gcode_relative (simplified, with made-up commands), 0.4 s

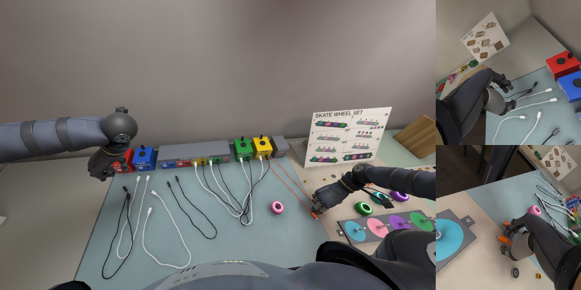R 269 -482 15, -5 -2 -100, -28 96 0, 25, tips 15 27 124, 24 67 125, 6 66 125, -10 40 66, -22 39 59. L 420 300 244, 5 1 -100, 17 -99 0, 24, tips 15 -27 124, 23 -66 125, 6 -67 125, -10 -40 66, -21 -39 60. Base. Head -7 50. Camera 127 -9 681, 64 -8 -77, -12 -99 0

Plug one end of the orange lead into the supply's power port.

T1 G91 G1 X0.3 Y0.1 Z0.4 A0.0 B0.0 C0.0 S11.7
T1 M100 (thumb) -0.3 4.1 0.0
T1 M100 (index) 0.0 -6.6 0.1
T1 M100 (middle) 0.0 -5.5 -0.2
T2 G91 G1 X0.0 Y0.0 Z0.0 A0.0 B0.0 C0.0 S24.6
